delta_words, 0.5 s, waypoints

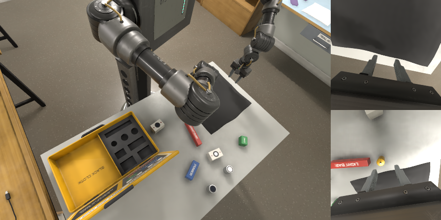R 178 782 449, 0 100 -1, -54 0 84, 48. L 512 806 685, 0 100 0, -60 0 80, 48. Camera 875, 8 88 47, 100 -9 0

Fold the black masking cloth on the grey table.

R right 67 down 24 away 35 ccw 4 L right 0
